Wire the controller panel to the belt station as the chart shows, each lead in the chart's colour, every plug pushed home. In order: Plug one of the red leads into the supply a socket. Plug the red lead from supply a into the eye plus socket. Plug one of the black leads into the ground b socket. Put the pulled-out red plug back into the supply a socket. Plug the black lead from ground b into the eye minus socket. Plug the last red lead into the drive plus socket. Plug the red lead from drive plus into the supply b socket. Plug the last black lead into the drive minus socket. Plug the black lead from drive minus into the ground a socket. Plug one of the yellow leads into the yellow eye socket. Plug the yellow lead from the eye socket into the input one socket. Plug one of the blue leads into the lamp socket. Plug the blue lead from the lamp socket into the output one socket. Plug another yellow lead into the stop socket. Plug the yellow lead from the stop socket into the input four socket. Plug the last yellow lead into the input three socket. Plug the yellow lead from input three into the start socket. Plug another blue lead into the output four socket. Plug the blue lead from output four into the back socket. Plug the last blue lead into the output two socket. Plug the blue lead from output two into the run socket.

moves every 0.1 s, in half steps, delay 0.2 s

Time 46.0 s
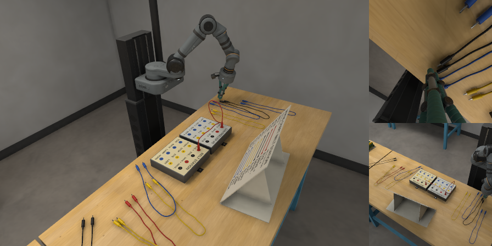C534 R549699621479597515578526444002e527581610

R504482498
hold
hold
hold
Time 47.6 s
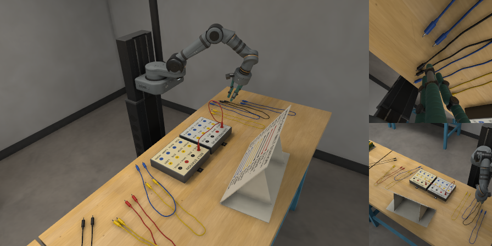C534 R565693605472594521576535445024e538592600

R482500512497502498476
R462500525494504494500
R450506532494506491500
R449514531494506491500
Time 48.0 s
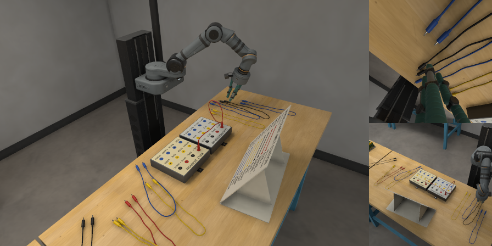C534 R563694607473594520576533444022e536591601

R460520524494504494500
R476522518
R487522508
R493522503500500500500
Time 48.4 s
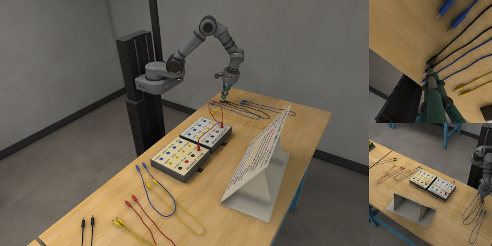C534 R553697613480597516576526440002e529582605

R496516502
R499510502
R499506502
hold
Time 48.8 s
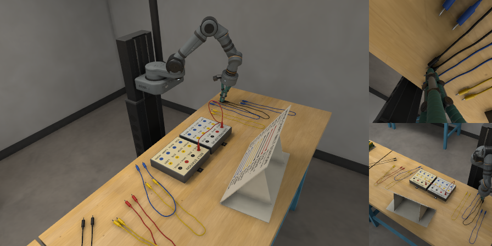C534 R552701614480597516576526440002e530584606

hold
R496504507
R491504511
R485504516
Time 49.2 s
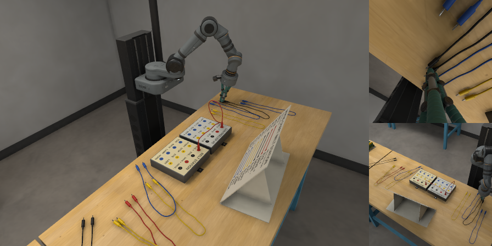C534 R552701615480597516576525440002e530584606

R482504520
R481504521
R483504522
R483504522
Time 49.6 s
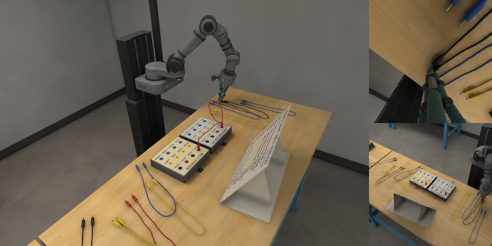C534 R549701617480597516576525440002e529583608

R484502521
R487498516
R492490509
R497480505
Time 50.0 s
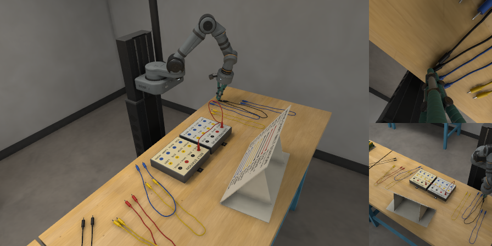C534 R546701621480597516576526440002e528581610

R502472501
R504470498
R505474496
R502484497
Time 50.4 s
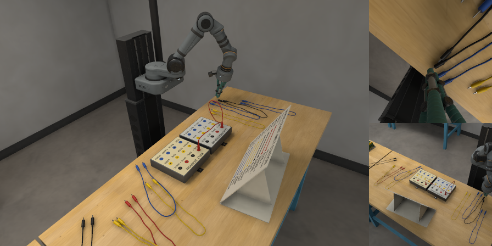C534 R545696622480597516576526440002e524578611

hold
hold
hold
R514500490504500501522
R528500475506500502500
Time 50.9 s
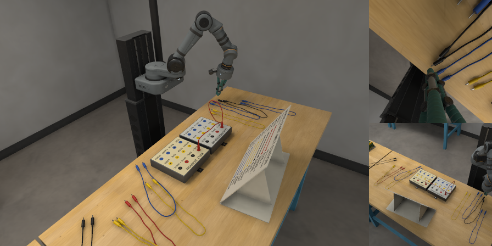C534 R546694622480597516576526440002e523577611

R546500458508500505500
R556500451508500510500
R549500458503500509500
R533500471500500507500
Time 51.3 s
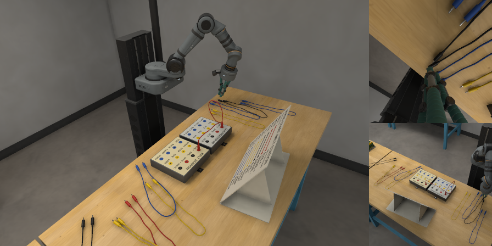C534 R551693617478595520575530441014e527581606

R517500485
hold
hold
hold
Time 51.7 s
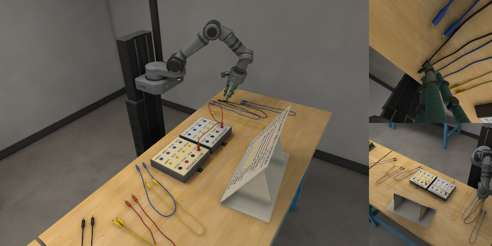C534 R559693610472593522573536442024e535588602

R486500515498504496476
R471502526495506492500e466470511
R459510533492506490500e460468517
R459518530492506490500
